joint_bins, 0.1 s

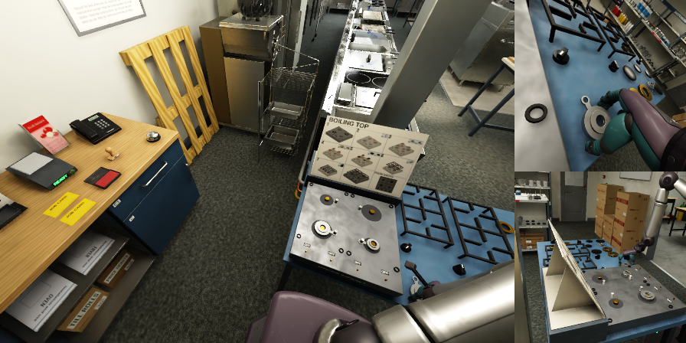R joints 51 64 1 110 1 -31 -2, 374 -345 16, 0 0 -100, 64 -76 0, 73, tips 15 3 125, 24 91 126, 6 90 126, -10 40 66, -22 39 60. Torso joints 822. Base. Camera 15 179 885, 62 23 -75, 35 -94 0

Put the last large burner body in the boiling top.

128 128 128 128 128 128 128 170 128 129 128 128 127 128 128 126 128 128 128 128 128 128 128 128 128 128 128
